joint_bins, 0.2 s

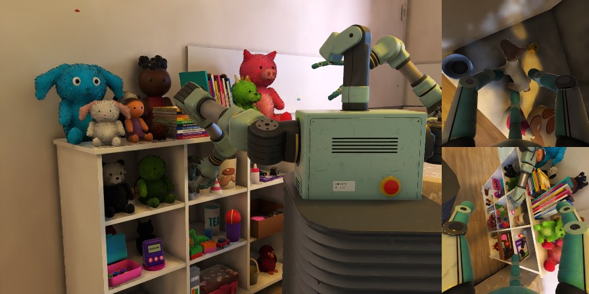R joints 96 31 -42 99 -94 96 -148, 438 -18 674, 6 85 -52, 92 15 35, 142, tips 0 -82 147, 71 41 147, -71 41 147. L joints -63 139 29 97 80 -72 -44, 588 470 279, 39 54 -74, 52 54 67, 45, tips 0 34 146, 26 -16 146, -23 -14 145. Torso joints 28. Camera -971 277 657, 99 6 -14, 6 -100 -1

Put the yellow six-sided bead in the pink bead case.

128 128 128 128 128 128 128 255 128 128 128 128 128 128 128 128 128 131 131 127 134 133 122 138 53 128 128 128 128 128 128 128 128 128 128
